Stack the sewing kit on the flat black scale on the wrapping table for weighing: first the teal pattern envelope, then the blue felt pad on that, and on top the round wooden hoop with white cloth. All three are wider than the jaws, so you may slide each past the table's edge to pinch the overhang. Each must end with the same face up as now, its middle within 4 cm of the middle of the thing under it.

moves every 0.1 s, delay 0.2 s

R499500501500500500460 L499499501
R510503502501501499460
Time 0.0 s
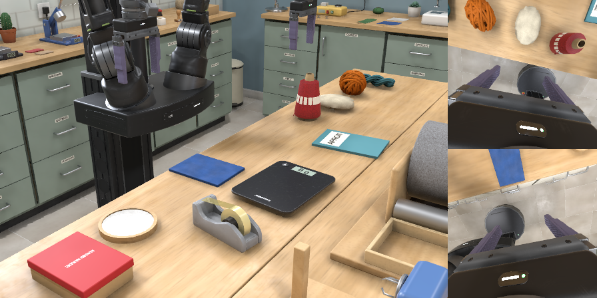C524 R444594574500600500441500419110e396521642 L567600689500600500441500419110e487520714

R526507504503503496460
R540511505504505494500 L500500500
R550514506505506493500
R554514506505506492460
R555515507505506491460
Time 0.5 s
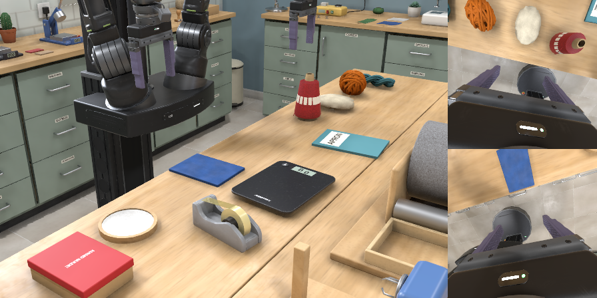C524 R458598575506600504437507423097e397520636 L567600689500600500441500419110e487520714

R554514507505506491460
R554514507506506491464
R555514507506507491500
R555515506505507491500
R555514506505506491500
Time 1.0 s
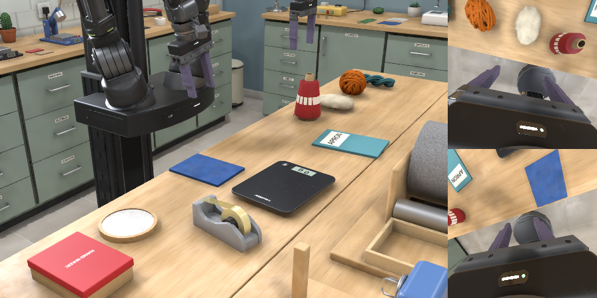C524 R488606578521597514431525432052e404523617 L567600689500600500441500419110e487520714

R555513507505506491500
R555513507505507491500
R554514506505507491500
R554514506505507491500
R554513506505507492500
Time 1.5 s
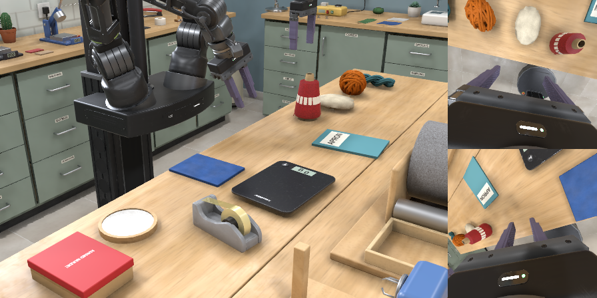C524 R518614582536591520428541444038e415531598 L567600689500600500441500419110e487520714

R554513505505507492500e530524479
R555514505505507491500
R555513505505507491500
R554513505505506491500
R554513505505506491500
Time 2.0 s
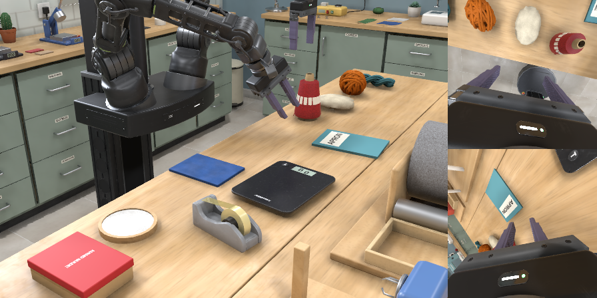C524 R548622585551582524429557459038e431543586 L567600689500600500441500419110e487520714

R554513505505507491500
R553513505505507491500
R552514504504507492500
R548515503503505494500
R542516503502503496500
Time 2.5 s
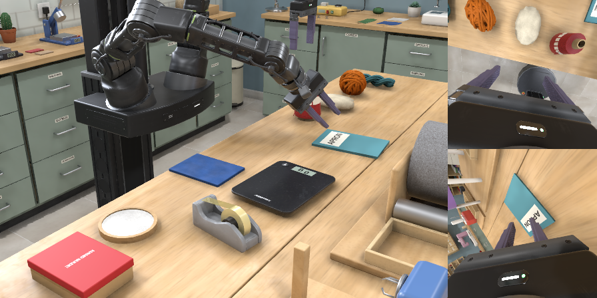C524 R578630587565571526434570473038e451558583 L567600689500600500441500419110e487520714

R532515502501502497500
R523512502
R513507501
R505502500499501499500
hold
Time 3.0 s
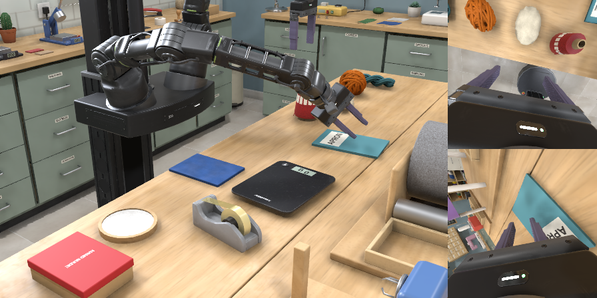C524 R597638589569567526436574478038e467574588 L567600689500600500441500419110e487520714

hold
hold
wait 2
R498498501
hold
hold
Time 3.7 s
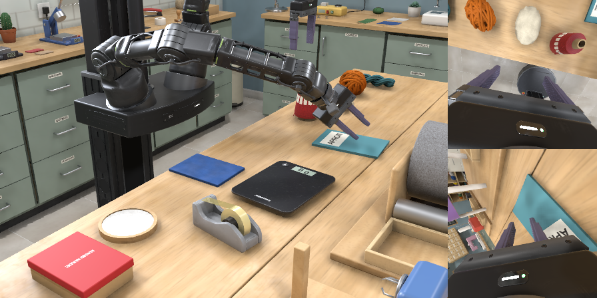C524 R598639589570567524437574478038e469575589 L567600689500600500441500419110e487520714

R499500500
R498504502
R495508505
R486509505
R476506503
R467503502
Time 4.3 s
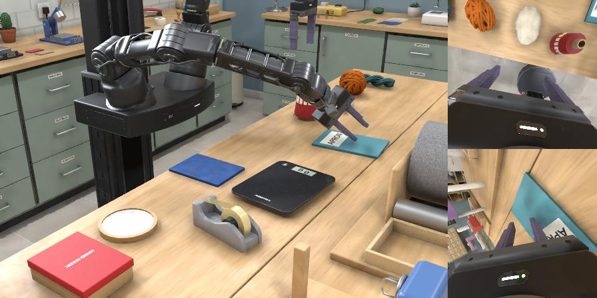C524 R597641590570567524437574478038e468575588 L567600689500600500441500419110e487520714

R460502502
R457502502
R456502503
R456503503
R457503502
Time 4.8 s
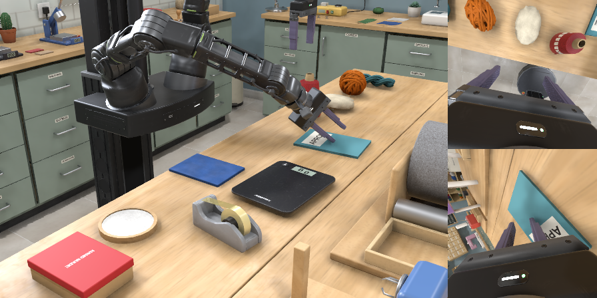C524 R579642591571566524437575478038e453564581 L567600689500600500441500419110e487520714

R457503502
R456503502
R456503502
R456503503
R457503502
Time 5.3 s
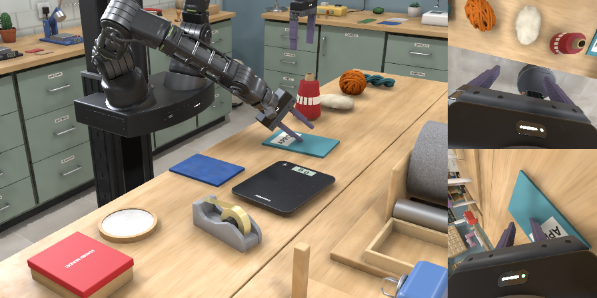C524 R556642592571566524437575478037e434555577 L567600689500600500441500419110e487520714

R457502502
R457502502
R457503503e462499500
R458503503
R460503502
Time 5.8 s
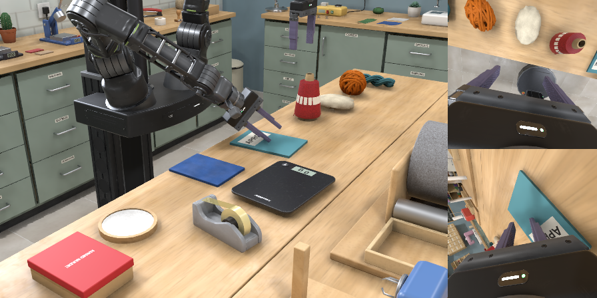C524 R533642593571566524437575478038e414551577 L567600689500600500441500419110e487520714

R466503502
R474502502
R485502501
hold
hold
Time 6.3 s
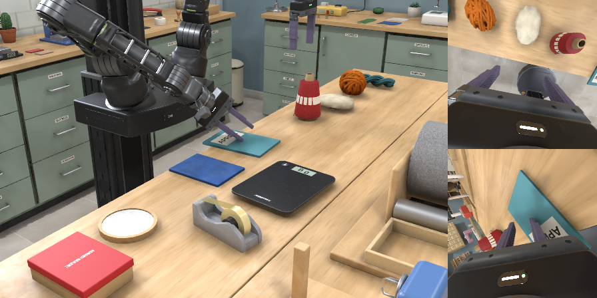C524 R514642594571566524437575478037e396550580 L567600689500600500441500419110e487520714

R498498501
R496494501500500500500
R486490500502500495500
R473488498504499489500
R464490496505500485500
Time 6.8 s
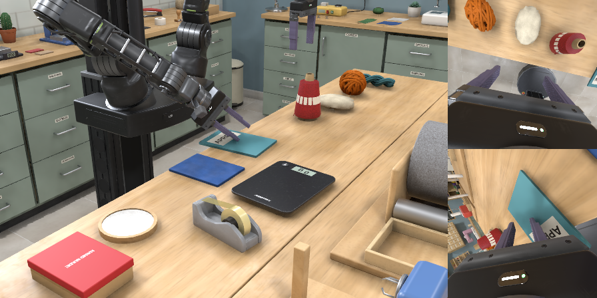C524 R513641594571567524437575479038e394549581 L567600688500600500441500419110e487520714

R462494496506500484500
R461497496506499483500
R461498495506500483500
R461498496506500483500
R464501497505499483500
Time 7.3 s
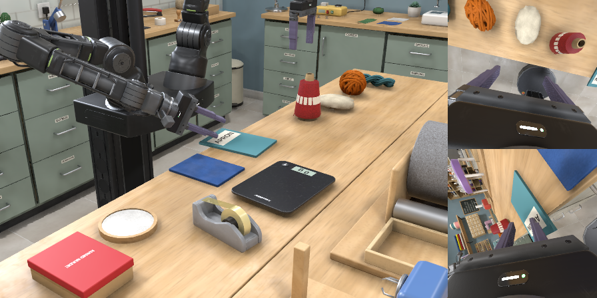C524 R494637592585544529458590486038e360575587 L567600689500600500441500419110e487520714

R475511497505500483500
R487521498506500484500
R498525501506499486500
R507523504505499488500
R515514507502499493500
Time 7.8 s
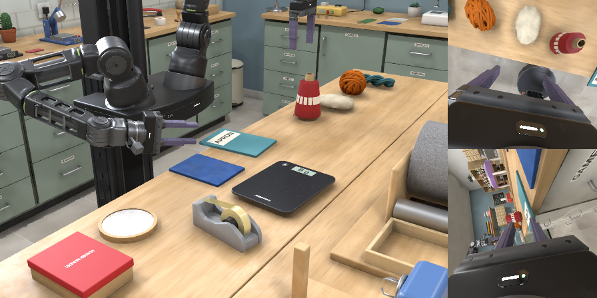C524 R479642590594512532489599496038e344608607 L566600689500600500441500419110e487520714

R520505508
R519500507
R514499506
R507500504
R502500501500501500500
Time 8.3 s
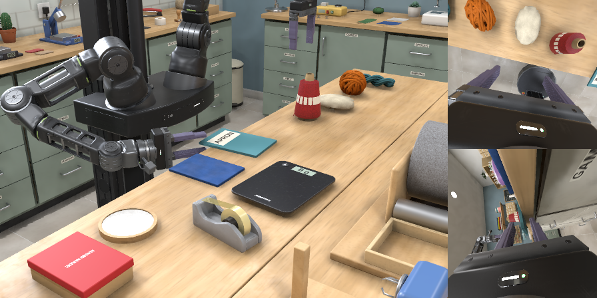C524 R487648593594500533500600500038e350623605 L567600689500600500441500419110e487520714

hold
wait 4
R500500501
hold
hold
hold
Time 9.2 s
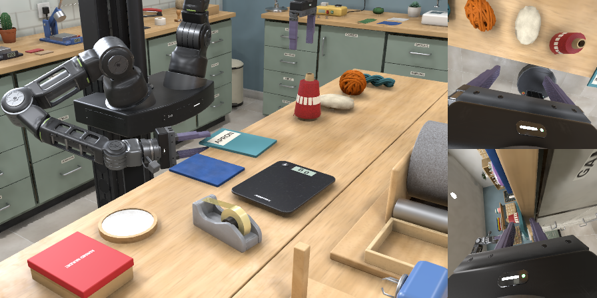C524 R489648594595500532500600500038e350624604 L567600689500600500441500419110e487520714

R500500501500500500462
hold
hold
hold
hold
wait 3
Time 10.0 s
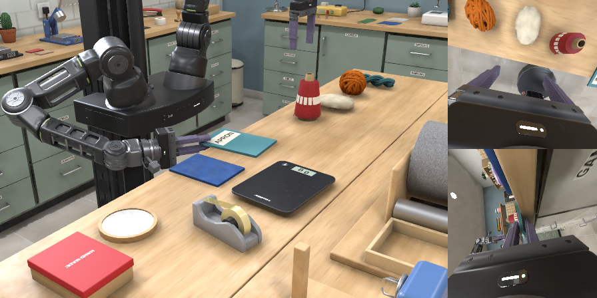C524 R489649594595500532500600500012e350624604 L567600689500600500441500419110e487520714

hold
hold
R500484499501500501500e497494500
R501469497502501502500e494483497
R503461492502502503500
R507459484502503503500
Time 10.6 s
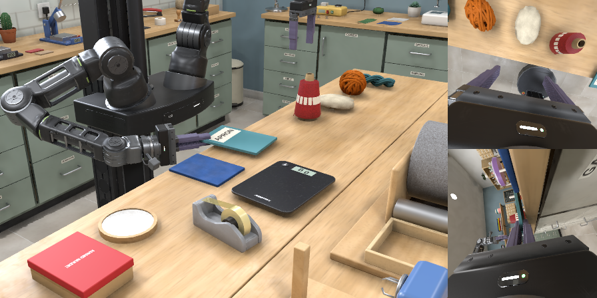C524 R489644593595501532499600501007e350623604 L567600689500600500441500419110e487520714

R512467472503503503500
R516480462503503503500
R518489455503503503500
R519494454503504503500
R519497454503504503500
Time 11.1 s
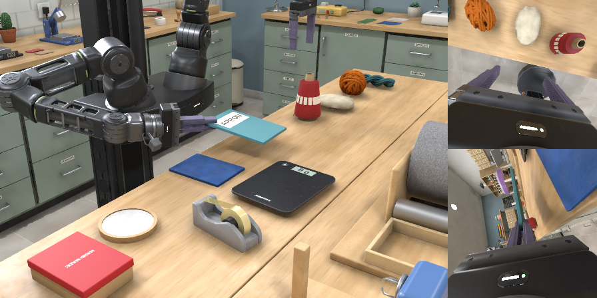C524 R495628579596507528491599506007e352609594 L567600689500600500441500419110e487520714

R519497453502504503500
R518497454502503503500
R518497454502503503500e526495479
R519497454502504503500e528495480
R519497455502504504500e531494480
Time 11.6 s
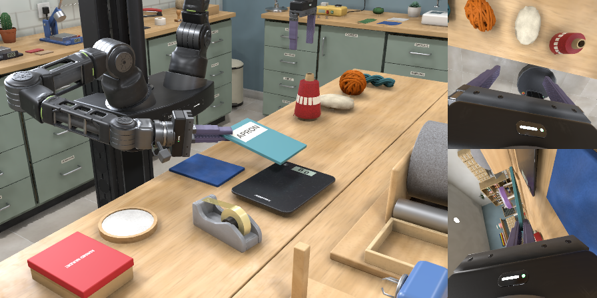C524 R505626553596512524485598512007e365604579 L567600688500600500441500419110e487520714

R517501457502503503500e530495483
R515505461502502502500e531500485
R512510468e526507490
R510514476e524511492
R506513486e515510496
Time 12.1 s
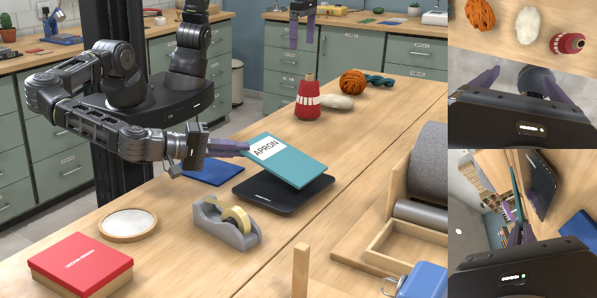C524 R514627529597516521481597517007e383602569 L567600688500600500441500419110e487521714

R503509495e507507499
R500504499e502504500
R499500501500501500500e499500500
Re499500500
R500499501
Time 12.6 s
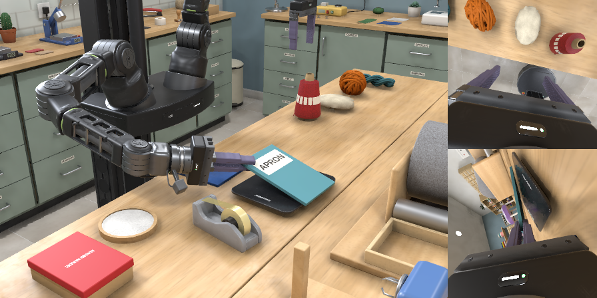C524 R517633523597516520481597517007e390606566 L567600688500600500441500419110e487520714

hold
hold
hold
R499498502
R499497502
hold
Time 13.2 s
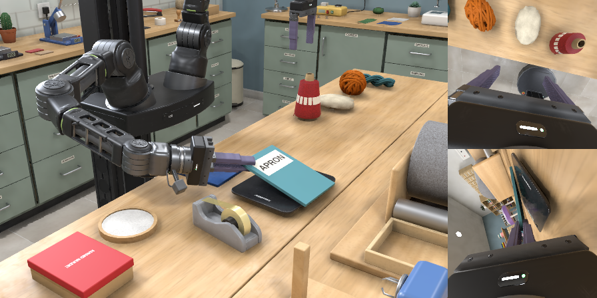C524 R517633523597516519481597517007e390606566 L567600688500600500441500419110e487520714

hold
hold
R500499501500500500531
hold
hold
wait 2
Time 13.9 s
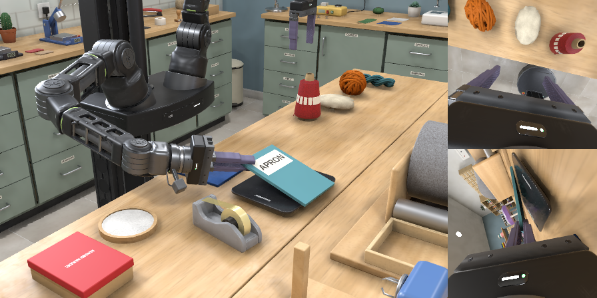C524 R517633523597516519480597517013e389606566 L567600688500600500441500419110e487520714

hold
hold
hold
hold
hold
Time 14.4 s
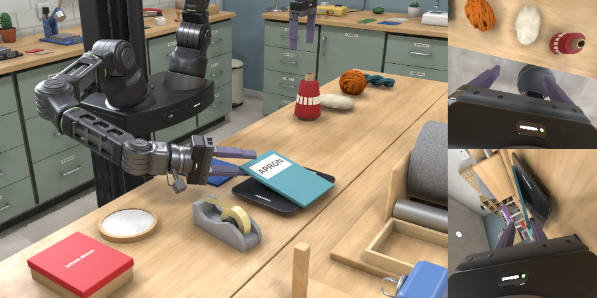C524 R517633523597516519481597517038e389606566 L567600688500600500441500419110e487520714

R499501502497499505500
R498503502494498510500
R498503503492498513500
R498504503492497515500
R498504502491497517500
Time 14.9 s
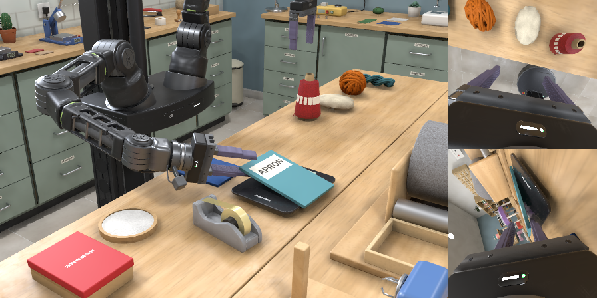C524 R516633523595524520473596513038e390601566 L567600688500600500441500419110e487520714

R497505502491498517500
R496505503491497516500
R495505502491497516500
R489503500492498515500
R480500501493498513500
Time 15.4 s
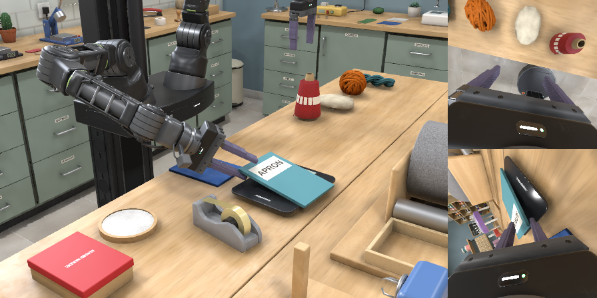C524 R515637524582554518446584496038e396582565 L567600688500600500441500419110e487520714

R471490505495499508500e486477511
R468483512
R471488527500501499500
R478498541501502497500
R483507543501502497500
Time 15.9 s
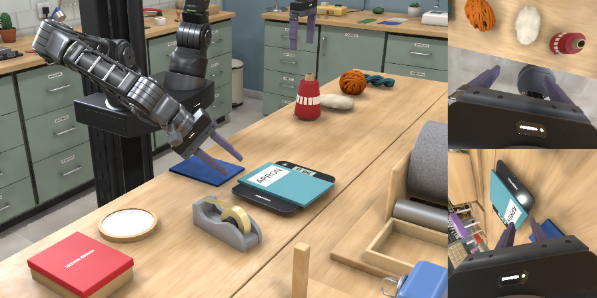C524 R503634526570570513432572487038e392567571 L567600688500600500441500419110e487520714

R486511538
R490512528
R493510519
R496505511
hold
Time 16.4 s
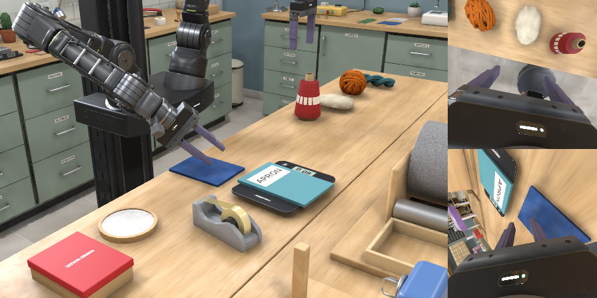C524 R494638546573567511434574489038e379560580 L567600689500600500441500419110e487520714

hold
hold
R500504502
R499508503
R493507507
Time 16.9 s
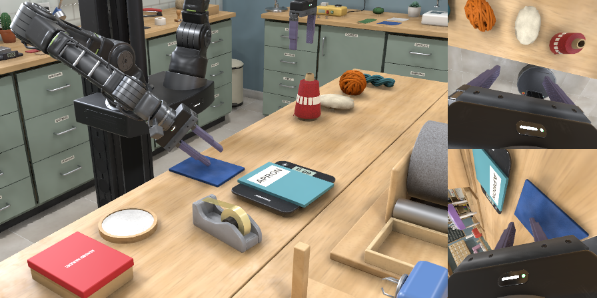C524 R493640548573567512434574489038e378560581 L567600688500600500441500419110e487520714

R485504512
R478503515500501500500
R476502516e479499516
R480502514e482501514
R485502511e488500511
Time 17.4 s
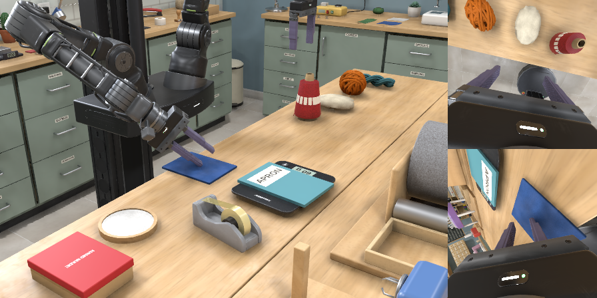C524 R487642553574567511434574490038e373559584 L567600689500600500441500419110e487520714

R491502506e494499506
Re499500501
hold
hold
R499498501
R497494501500499499500
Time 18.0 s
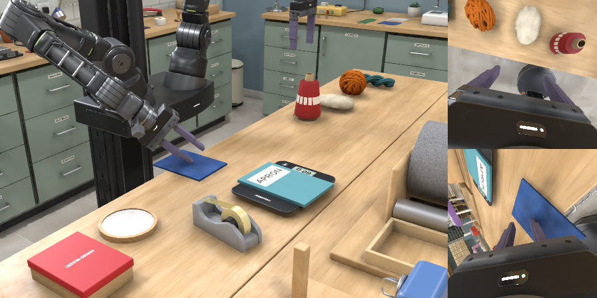C524 R481642557574567511434574490037e367559589 L567600689500600500441500419110e487521714

R486489500501500494500
R474487498502500488500
R465490497502500484500
R462495497503500482500
R462497497503500482500
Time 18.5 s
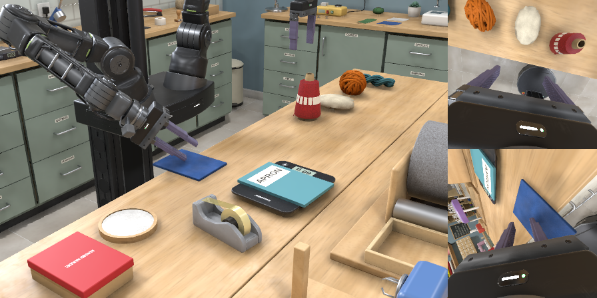C524 R476639557579560513441580491038e359565594 L567600689500600500441500419110e487521714

R463498497503499482500e477542523
R466500498503499483500e491513512
R470503497503500484500e498500504
R478511497503500483500e499519497
R489522499503500483500e499542494
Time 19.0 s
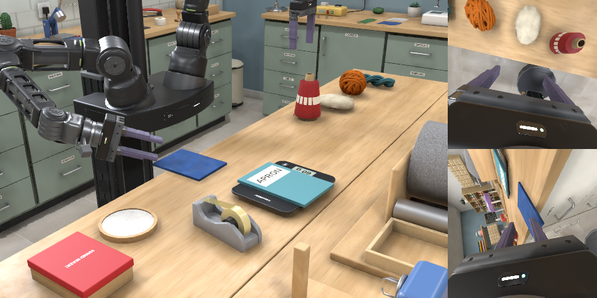C524 R455637555594530515470595495038e344585607 L566600689500600500441500419110e487520714

R502525501503500485500
R512520503502499489500
R520511505501500494500
R524504505
R522500505
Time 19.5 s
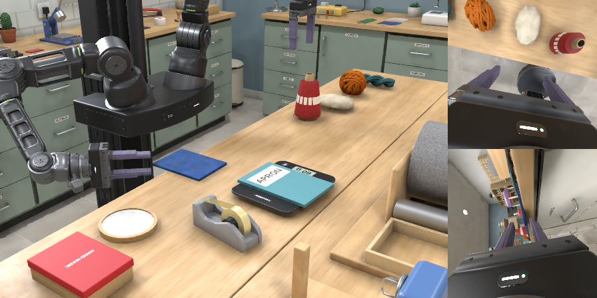C524 R452647554599501516499600500038e345603604 L566600688500600500441500419110e487520714

R517499504
R509499502
R503499501
hold
hold
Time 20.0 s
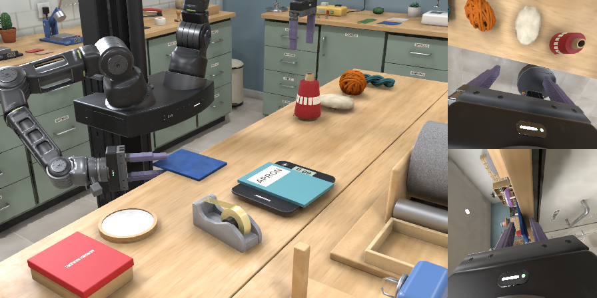C524 R461648556599500515500600500038e347607602 L567600689500600500441500419110e487520714

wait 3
R500500501
hold
hold
R501500500500500500462
hold
R500499501
hold
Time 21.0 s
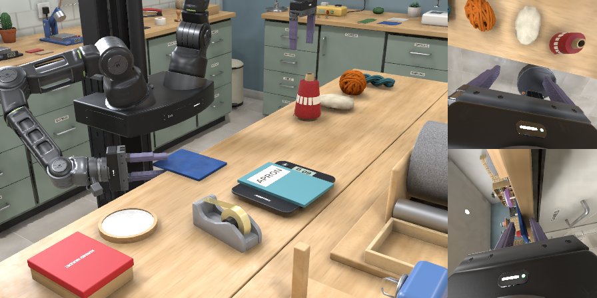C524 R462649556599500515500600500038e347607601 L566600689500600500441500419110e487520714

hold
hold
hold
hold
hold
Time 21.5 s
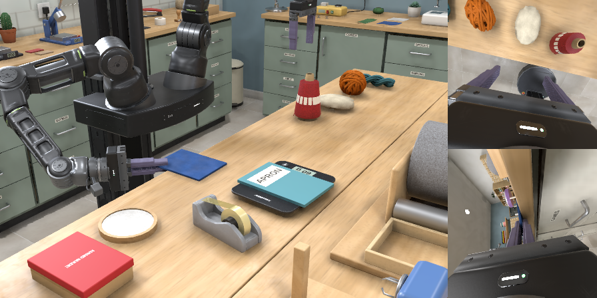C524 R462649556599500515500600500005e347607601 L566600689500600500441500419110e487520714

hold
R502484500501500501500
R505469498502500502500
R514463492502501504500
R524465486503502504500
R534475481504502504500
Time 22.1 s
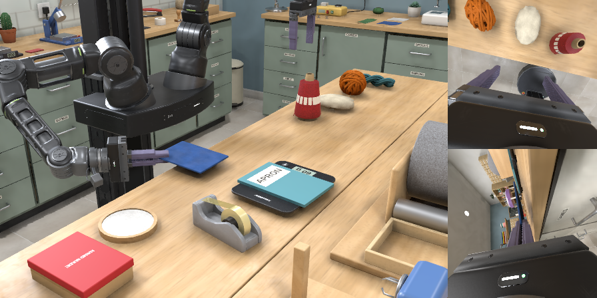C524 R463640555599502515497600502004e346601601 L566600689500600500441500419110e487520714

R540486477503502504500
R543492475503502504500
R544494474503502504500
R543495474503503504500
R543495474503503504500
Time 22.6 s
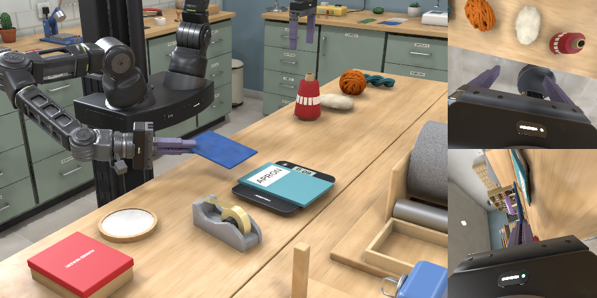C524 R484630542599510513489599509004e356593587 L567600688500600500441500419110e487520714

R544495474503502504500e535499475
R544496475502502504500e540500475
R541498476502502503500
R538501478502502503500
R533507481501502502500
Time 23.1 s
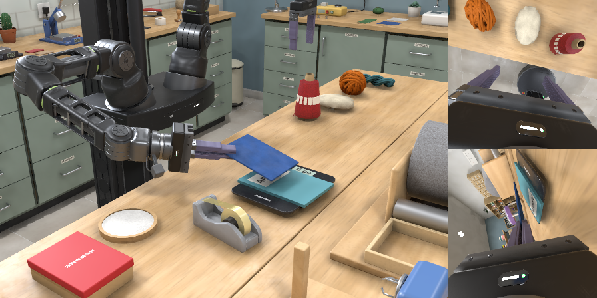C524 R508628528598516512483597515004e376591572 L567600688500600500441500419110e487521714

R526512485
R515513491
R506510496
R501505499
hold
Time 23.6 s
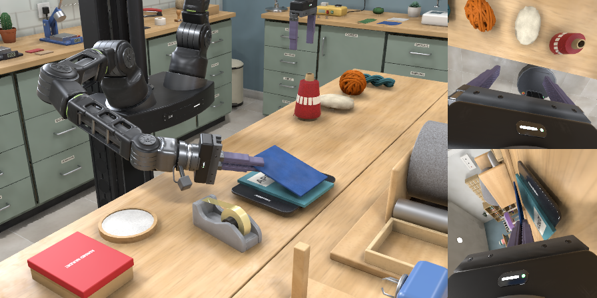C524 R522633519598518510481597517004e393595565 L567600688500600500441500419110e487521714

hold
hold
R500499501500500500534
hold
hold
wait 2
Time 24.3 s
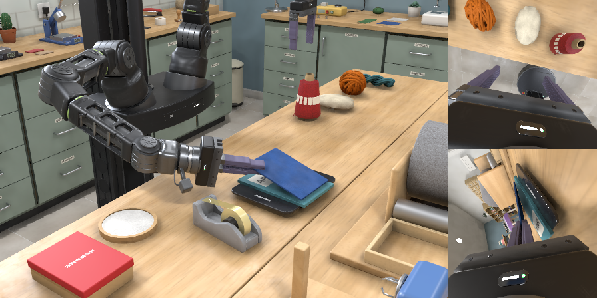C524 R522634519598518510480597517004e394596564 L567600688500600500441500419110e487521714

hold
hold
hold
hold
hold
